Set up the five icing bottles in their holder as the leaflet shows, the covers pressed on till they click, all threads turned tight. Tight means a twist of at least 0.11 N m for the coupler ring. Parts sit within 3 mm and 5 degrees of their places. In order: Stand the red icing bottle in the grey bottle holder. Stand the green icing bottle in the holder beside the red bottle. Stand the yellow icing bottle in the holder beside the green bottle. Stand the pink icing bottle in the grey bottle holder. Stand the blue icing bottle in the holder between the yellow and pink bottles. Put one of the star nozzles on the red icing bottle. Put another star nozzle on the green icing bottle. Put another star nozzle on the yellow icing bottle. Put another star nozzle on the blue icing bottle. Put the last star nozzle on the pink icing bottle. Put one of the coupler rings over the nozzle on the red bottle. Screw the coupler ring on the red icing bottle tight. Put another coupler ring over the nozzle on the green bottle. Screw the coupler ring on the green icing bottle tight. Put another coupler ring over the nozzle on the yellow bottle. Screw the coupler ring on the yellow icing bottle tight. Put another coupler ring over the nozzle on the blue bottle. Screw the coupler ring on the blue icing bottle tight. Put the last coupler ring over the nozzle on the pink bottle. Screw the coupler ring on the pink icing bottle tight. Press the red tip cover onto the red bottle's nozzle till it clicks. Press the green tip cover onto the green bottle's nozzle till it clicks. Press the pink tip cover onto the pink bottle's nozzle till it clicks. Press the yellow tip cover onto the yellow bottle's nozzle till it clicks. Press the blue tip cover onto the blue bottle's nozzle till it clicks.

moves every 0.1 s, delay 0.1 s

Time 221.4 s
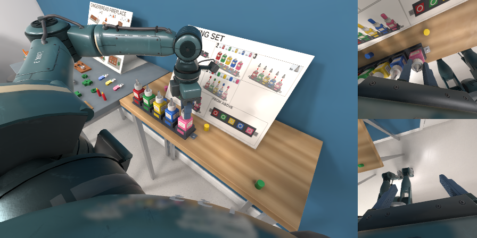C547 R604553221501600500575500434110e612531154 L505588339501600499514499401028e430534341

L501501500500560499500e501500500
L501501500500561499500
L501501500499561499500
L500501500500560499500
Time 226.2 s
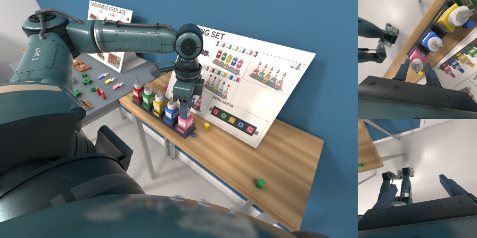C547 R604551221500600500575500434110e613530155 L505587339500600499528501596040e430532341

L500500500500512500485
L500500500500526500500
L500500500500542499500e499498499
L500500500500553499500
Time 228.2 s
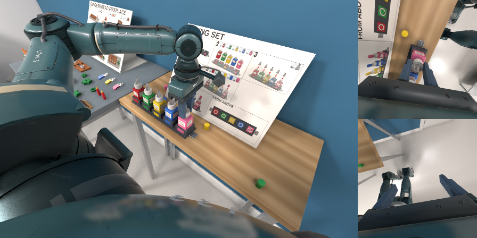C547 R604551221501600500575500434110e613530155 L505588339500600499434499425028e430533341

L500500500499561500500e500498500
L500501500500560499500
L500501500500560499500
L500500500500560499500
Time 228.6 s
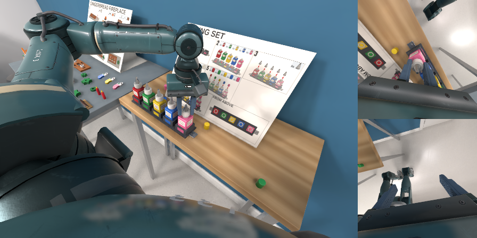C547 R604551221500600500575500434110e613530155 L505587339500600499400500503028e430533341

L500500500500560499500
L500501500500561499500e501500500
L501500500499560499500
L501500500499556499500
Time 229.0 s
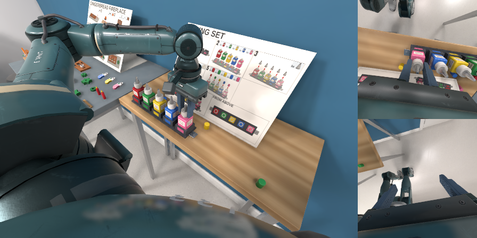C547 R604551221501600500575500434110e613530155 L505588339500600499437500578028e430534341

L501500500499536499500
L500500500500515500500
hold
hold
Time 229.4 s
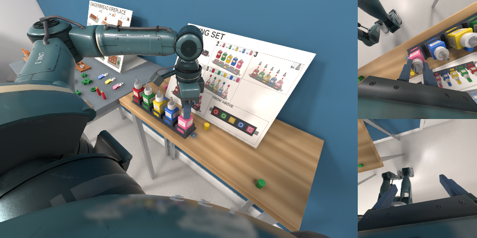C547 R604551221501600500575500434110e613530155 L505588339500600499487501599028e430535341

L500500500500476500511
L500500500500453500500e498496499
L500500500500443500500
L500500500501443500500
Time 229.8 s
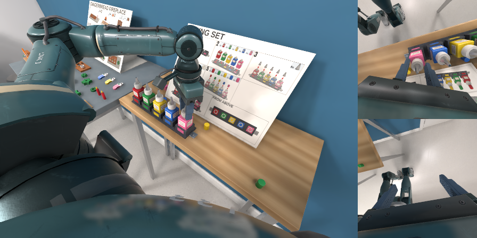C547 R604551221500600500575500434110e613530155 L505588339500600499456501590039e430534341

L500500500501442501500
L500500500500442501500
L500500500500442500500e502498500
L500500500500442500500
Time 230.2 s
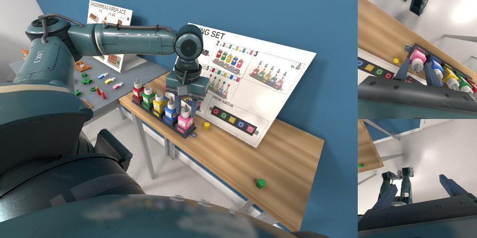C547 R604551221500600500575500434110e613530155 L505588339500600499404500528039e430534341

L500500500501442501500
L500501500500442501500e501498500
L500500500500442501500
L500499500501442500500
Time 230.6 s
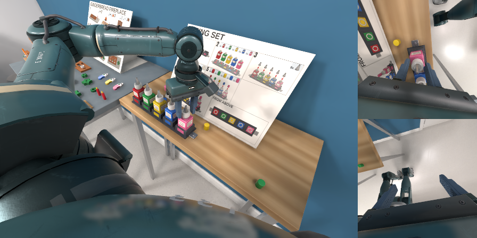C547 R604551221501600500575500434110e612530155 L505588339500600499415499447039e430534341

L500500500501442501500
L500500500500442501500e500496500
L500500500500442500500
L500500500501442500500
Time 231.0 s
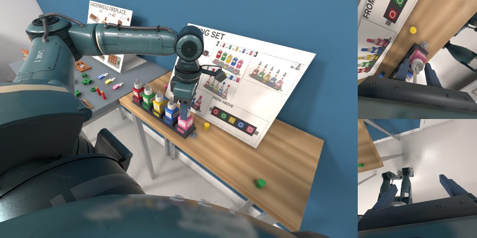C547 R604551221500600500575500434110e613530155 L505588339499600499483499402039e431533341

L500500500500442501500
L500500500500443501500
L500500500500442501500e500498500
L500500500501442500500
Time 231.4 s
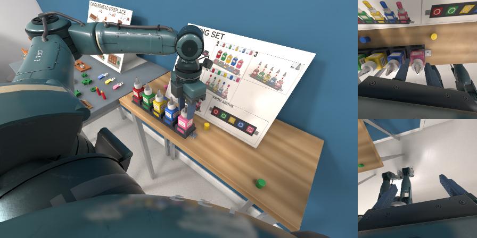C547 R604551221500600500575500434110e613530155 L505588339499600499562500421039e431533341

L500500500501442500500
L500500500500442500500
L500500500500443501500e500497500
L500500500500442501500
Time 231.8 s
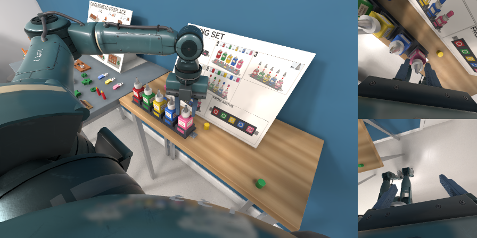C547 R604551221501600500575500434110e613530155 L505588339500600499600500493039e430533341

L500500500501442501500
L500500500501442500500
L500500500501443500500e499496499
L500500500500446500500
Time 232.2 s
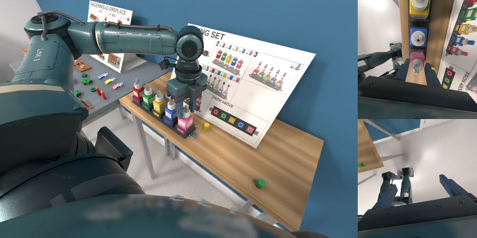C547 R604551221501600500575500434110e613530155 L505588339499600499572501569039e430532341

L500500500500465500500
L500500500500486500500
hold
hold
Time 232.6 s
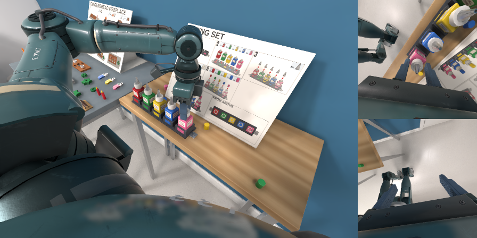C547 R604551221500600500575500434110e613530155 L505588339500600499528501596039e430531341

L500500500500512500486
L500500500500526500500
L500500500500542500500
L500500500500553499500
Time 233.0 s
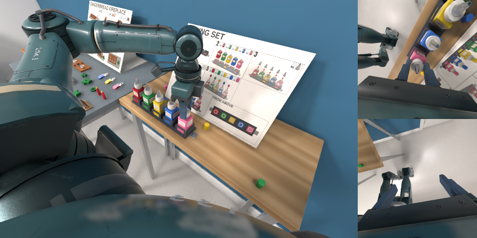C547 R604551221501600500575500434110e613530155 L505588339500600499544501590029e430532341

L500501500500559499500e500501500
L500500500500561499495
L500500500500561499500
L501500500499560499500e501501500
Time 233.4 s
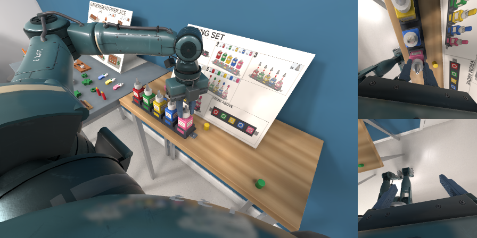C547 R604552221501600500575500434110e613530155 L505589339500600499595500530028e430533341

L501501500499560499500
L501501499500560499500
L500500499500560499500e498498499
L500500499499560499500
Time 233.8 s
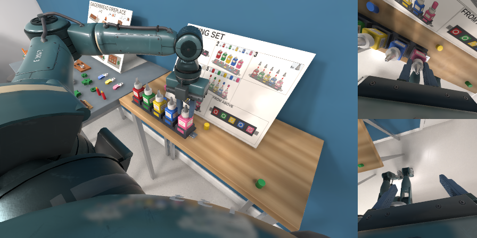C547 R604551221500600500575500434110e613530155 L505588339500600499585500447028e430533341

L500501500499560499500
L500501500499561499500
L500501500500561499500
L500501499500560499500e500500500
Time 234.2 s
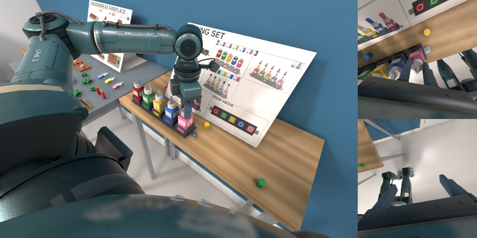C547 R604550221500600500575500434110e613530155 L505588339500600499513499401028e430533341

L500501499499560499500
L500501500499560499500
L500501500499560499500
L500501500500560500500e500498500
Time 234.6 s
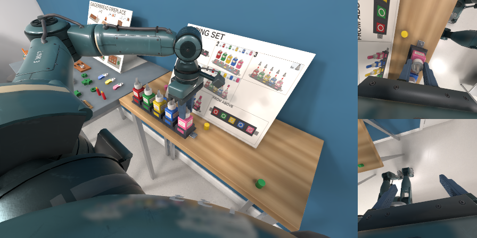C547 R604551221501600500575500434110e613530155 L505589339501600499433499426028e430534341

L500501500500560499500
L500501500500560499500
L500501500500560499500
L500501500500560499500e501498500
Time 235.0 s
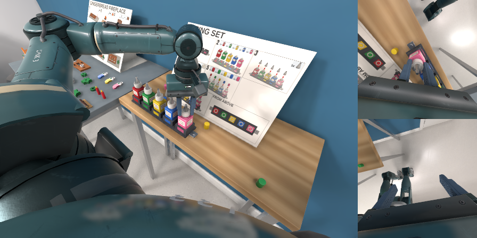C547 R604550221500600500575500434110e613530155 L505588339500600498400500503028e430533341

L500500500500560499500
L501500500500560499500
L501501500499561499500
L501500500499557499500
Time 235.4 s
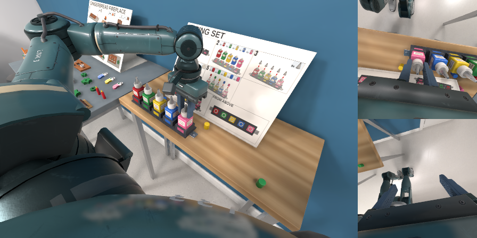C547 R604550221501600500575500434110e613530155 L505588339500600499437501578028e430533341

L500500500499536499500
L500500500500514499500
hold
hold
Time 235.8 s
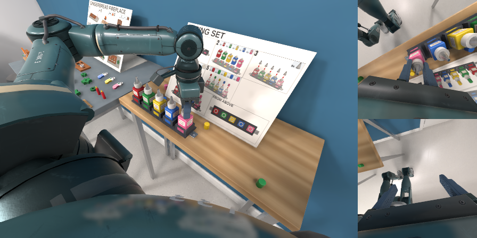C547 R604550221500600500575500434110e613530155 L505588339500600499487501599028e430534341

L500500500500478500511e501498500
L500500500500456500500
L500501500500445500500
L500501500500445500500e500497499
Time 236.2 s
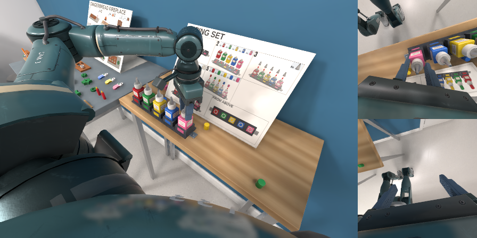C547 R604551221501600500575500434110e613530155 L505589339500600499458501591039e430535341

L501500500500445501500
L500499500500446501500
L500500500500446501500
L499500500501445500500
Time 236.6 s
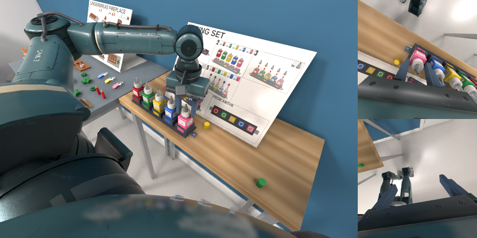C547 R604550221500600500575500434110e613530155 L505588339500600499406501534039e430533341

L500500500501445500500e501498500
L500500500500445501500
L500500500500446501500
L500501500500446501500
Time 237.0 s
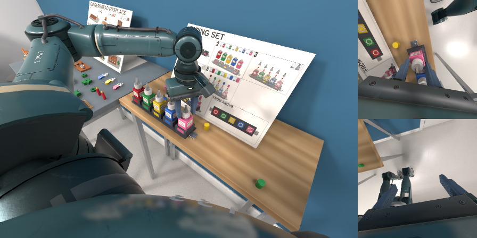C547 R604551221501600500575500434110e613530155 L505589339500600499410500456039e430534341

L500500500501445500500e500496499
L500500500501445500500
L500499500500445500500
L500499500500448500500
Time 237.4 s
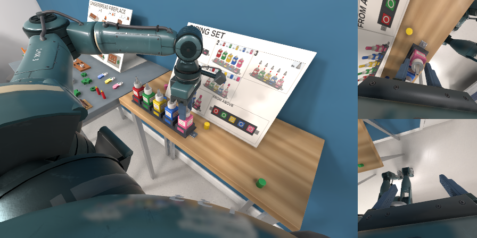C547 R604550221500600500575500434110e613530155 L505588339500600500468500405039e430532341

L500500500500467501500
L500500500500488501500
L500500500500498500500
hold
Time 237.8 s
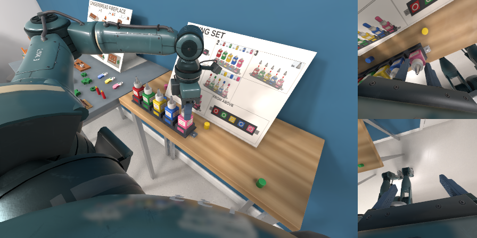C547 R604550221500600500575500434110e613530155 L505588339499600500516500401039e430532341

L500500500500502500486
L500500500500512500500
L500500500499525500500
L500501500499540500500e499498500
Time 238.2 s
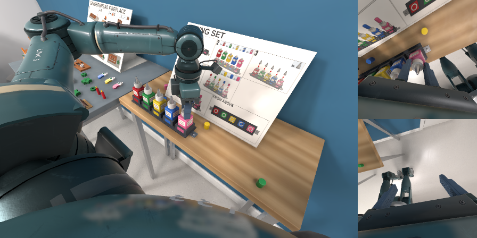C547 R604550221500600500575500434110e613530155 L505588339500600500510500401029e430533341

L500501500499551500500
L500501500499557500495
L500501500499559500500
L499501499499558500500
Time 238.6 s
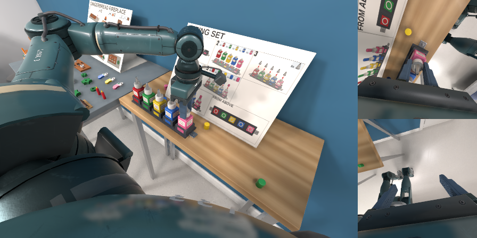C547 R604551221501600500575500434110e613530155 L505588339499600500446499416028e430533341

L499501499499558500500e500499500
L499501500499558500500
L500500500499558500500
L500500500499558500500
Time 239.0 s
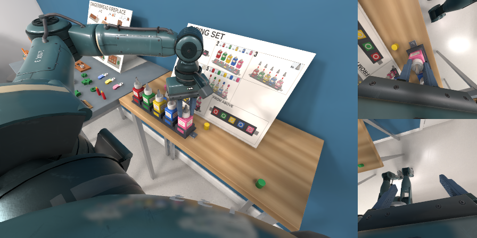C547 R604551221501600500575500434110e613530155 L505589339499600500401499485028e430534341

L500500500500558500500e501499500
L500500500500559500500
L500500500500555500500
L500500500500536501500
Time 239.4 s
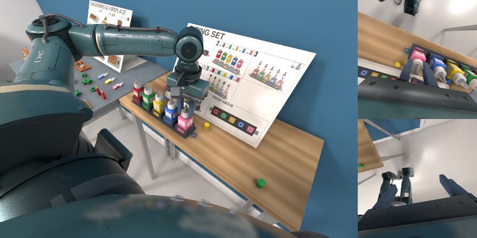C547 R604551221500600500575500434110e613530155 L505589339499600500422500563028e430534341

L500500500500515500500
hold
hold
L500500500500500500514
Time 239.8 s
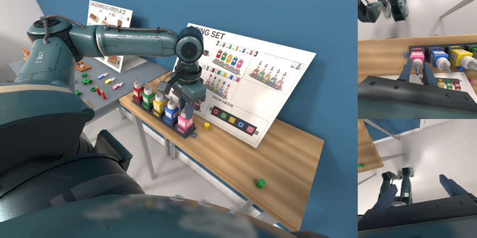C547 R604551221500600500575500434110e613530155 L505589339499600500446499584028e430534341

hold
hold
hold
L500498500
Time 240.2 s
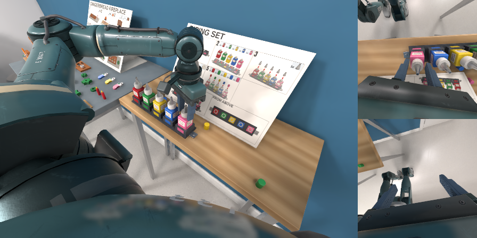C547 R604551221501600500575500434110e613530155 L505589339499600500446499584042e430534341

L500486500
L499472502499498501500
L494461509499492501500
L488460517499487502500e494486496
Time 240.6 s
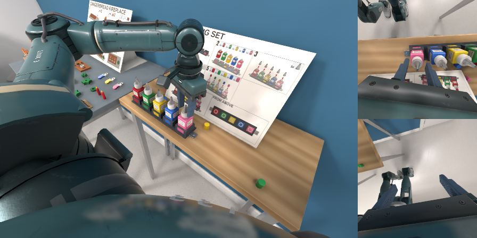C547 R604551221501600500575500434110e613530155 L504583340499600500445500583042e431533341

L480472528498485502500
L474487537497484503500
L470501542497484503500
L469508543498484502500
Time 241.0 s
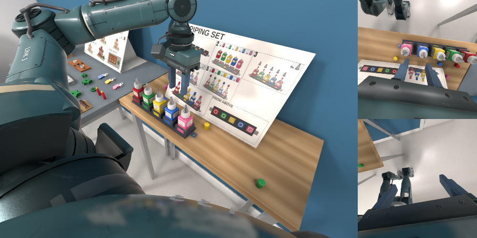C547 R604551221501600500575500434110e613530155 L497571350497600496429500570042e427530339

L470512543498484502500
L470512543498484502500
L470513542498484502500
L470514542498484502500
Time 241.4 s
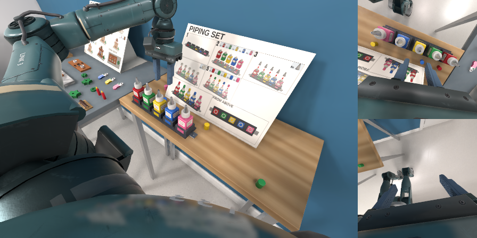C547 R604551221500600500575500434110e613530155 L484575368496599491415501552042e423533337

L472518541498484502500e504501502
L474524539498484501500e507501504
L478532533498484501500
L482539526498485501500
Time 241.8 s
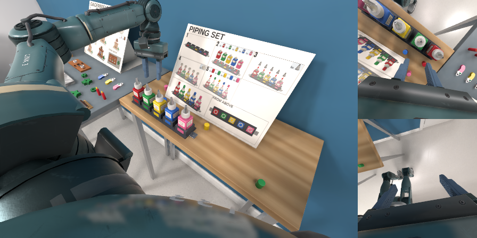C547 R604551221501600500575500434110e613530155 L472583385497599486405501530042e424535338

L489538516498489501500
L495531508499493500500
L499518502
L500506500501499500500
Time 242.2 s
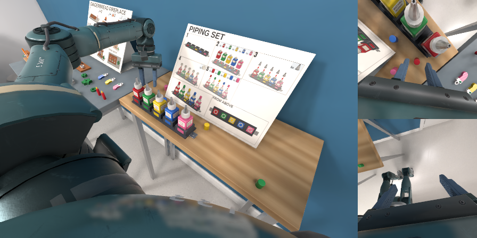C547 R604551221501600500575500434110e613530155 L467598393498598482401501514042e428538340

L501500500
hold
hold
hold
L500509500
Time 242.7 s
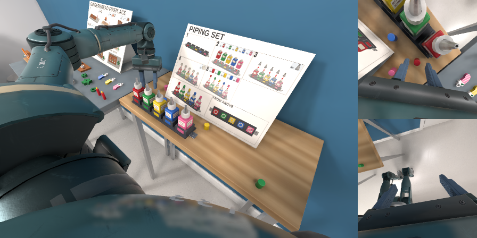C547 R604551221500600500575500434110e613530155 L467599393499598482401501513042e427539340

L500517500
L500519500
L500514500
L500508500
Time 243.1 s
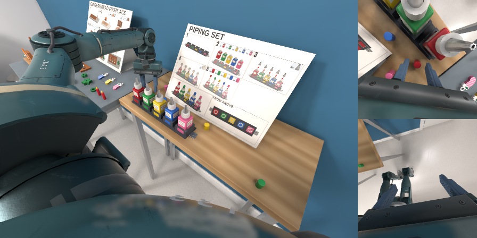C547 R604551221501600500575500434110e613530155 L467605393498598482401501513042e428540340

hold
hold
hold
L499500500500500500460
L499500500500500500460
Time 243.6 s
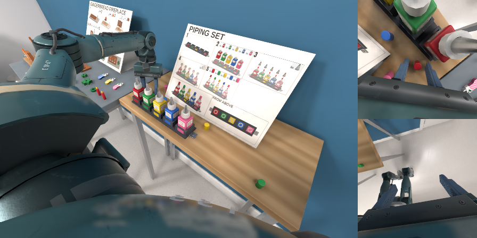C547 R604551221501600500575500434110e613530155 L467607393498598483401501513042e428541340

L500500500500500500460
hold
hold
hold
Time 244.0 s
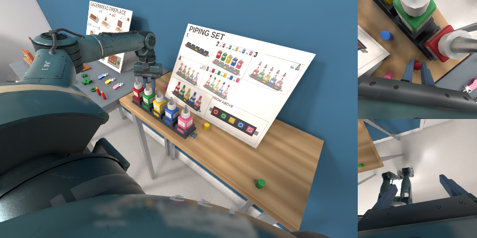C547 R604551221501600500575500434110e613530155 L467607393498598483401501513019e428541340

L500493500
L500481500
L500466500
L500455500e498486498
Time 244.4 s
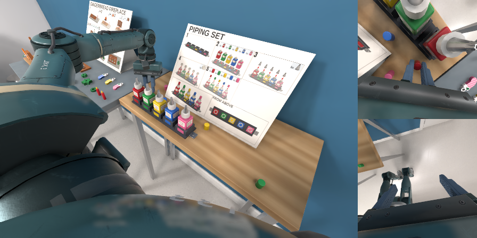C547 R604551221500600500575500434110e613530155 L467603393499598483401501513018e428540340

L499450498e497483497
L497449494
L491455486500499501500
L485467477
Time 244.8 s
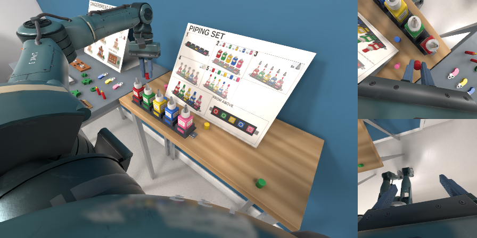C547 R604551221500600500575500434110e613530155 L466583392499599483401501513018e426534339

L482483473
L484496475
L489502482
hold
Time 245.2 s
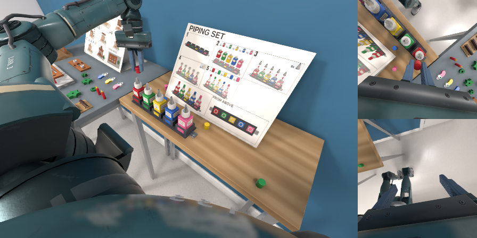C547 R604551221500600500575500434110e613530155 L460574382498599483401500512018e416534333

L499501498
hold
hold
L500508500
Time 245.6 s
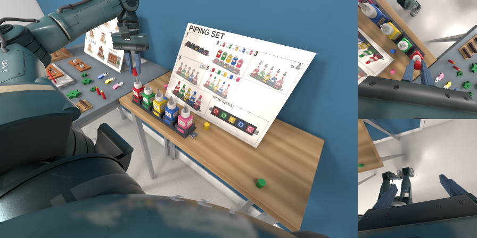C547 R604551221500600500575500434110e613530155 L458574380498598483401500512018e414535332

L499516500499500500500
L499517500
L500514500
L500512500
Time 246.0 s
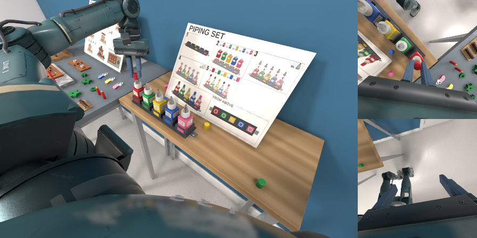C547 R604551221500600500575500434110e613530155 L458579380498598482401500512018e414536332

L500512500
L499515500
L499518500
L499518500
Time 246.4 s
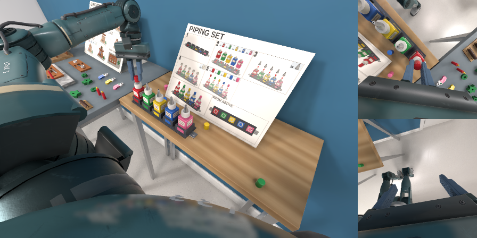C547 R604551221500600500575500434110e613530156 L458581380498598483401500512018e413537332

L499516500499500500500
L500510500
L500504500
L500502500
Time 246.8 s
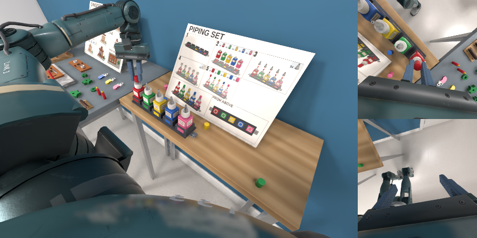C547 R604551221500600500575500434110e613530156 L458582380499598482401501512018e413537332

hold
hold
L500502500500500500514
L500498500
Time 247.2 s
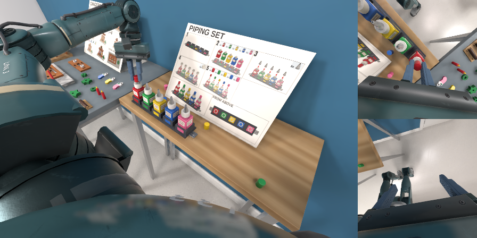C547 R604551221500600500575500434110e613530155 L458582380499598482401501512018e413537331

L501485500
L505470497501500500500
L514467488
L524471479502500500500
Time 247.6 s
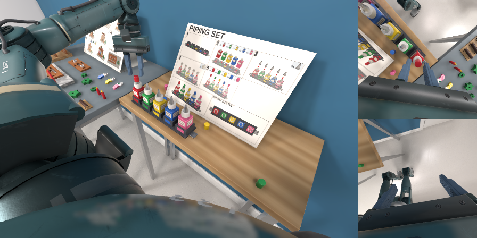C547 R604551221501600500575500434110e613530155 L460574379499599483401501512032e414536332

L532484471502500500500
L537497465502500500500e502496501
L540505462501500499500e505495503
L540506462501500499500e508494505
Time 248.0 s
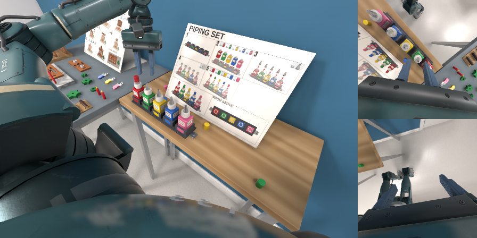C547 R604551221501600500575500434110e613530155 L473569366498599486401500512032e415535332

L540507462502500499500
L541507462
L540507462501500499500
L540507462501500500500
